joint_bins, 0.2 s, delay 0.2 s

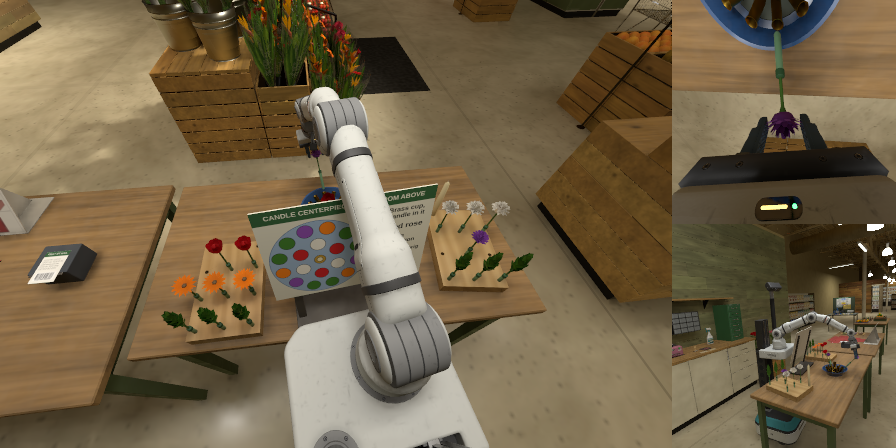R joints -3 61 58 -9 48 9, 822 14 172, 23 -10 -97, 4 100 -9, 45. Torso joints 608. Base. Head -14 54. Camera -5 133 830, 57 -14 -81, -24 -97 0

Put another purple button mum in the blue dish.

128 125 137 127 123 129 99 128 128 128 128 128 128
